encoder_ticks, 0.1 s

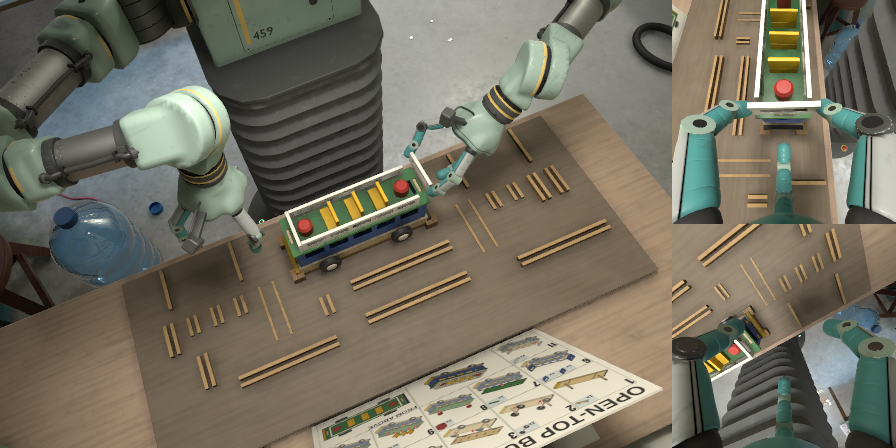R joints 103 47 -91 129 -118 119 13, 375 -212 229, 0 -9 -100, -87 -49 5, 98, tips 0 -57 146, 49 28 147, -49 29 147. L joints 73 64 -86 126 -91 56 -114, 376 140 139, -1 -69 -72, -86 -36 36, 72, tips 0 48 147, 40 -25 147, -32 -19 146. Torso joints 429. Base. Camera 781 -131 914, -44 9 -89, 38 92 -9
3221,2580,1013,3518,701,3398,2191,98,0,-57,146,49,28,147,-49,29,147,2882,2780,1064,3481,1013,2685,747,72,0,48,147,40,-25,147,-32,-19,146,429,0,0,2048

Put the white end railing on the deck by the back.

3221,2580,1013,3518,701,3398,2191,99,0,-58,146,50,29,147,-49,29,147,2871,2764,1057,3484,986,2667,755,56,0,41,146,35,-16,146,-33,-19,146,429,0,0,2048
